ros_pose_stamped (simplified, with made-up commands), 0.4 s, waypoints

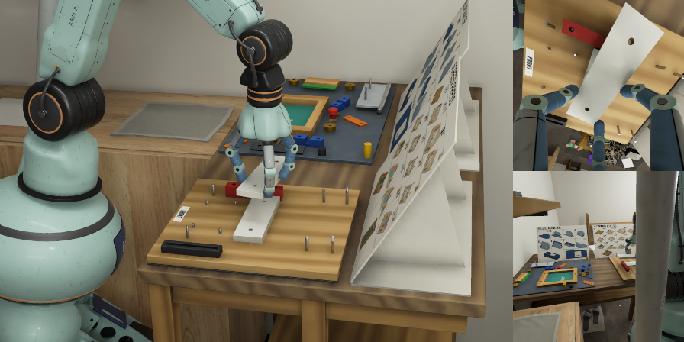R 320 -216 101, -3 2 -100, 87 -49 -4, 70, tips 0 -42 147, 38 22 146, -37 22 146. Base. Camera 150 -1589 766, 10 90 -42, 99 -13 -3
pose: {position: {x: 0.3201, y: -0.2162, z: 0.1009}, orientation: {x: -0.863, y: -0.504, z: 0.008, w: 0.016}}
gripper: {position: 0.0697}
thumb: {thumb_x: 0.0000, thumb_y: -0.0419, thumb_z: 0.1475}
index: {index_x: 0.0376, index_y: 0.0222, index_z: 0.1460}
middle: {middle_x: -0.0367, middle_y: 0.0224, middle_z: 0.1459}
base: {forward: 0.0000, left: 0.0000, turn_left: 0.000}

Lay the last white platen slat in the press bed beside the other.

pose: {position: {x: 0.2518, y: -0.2394, z: 0.0710}, orientation: {x: -0.824, y: -0.567, z: 0.010, w: 0.011}}
gripper: {position: 0.0547}
thumb: {thumb_x: 0.0000, thumb_y: -0.0367, thumb_z: 0.1467}
index: {index_x: 0.0362, index_y: 0.0187, index_z: 0.1455}
middle: {middle_x: -0.0353, middle_y: 0.0187, middle_z: 0.1454}
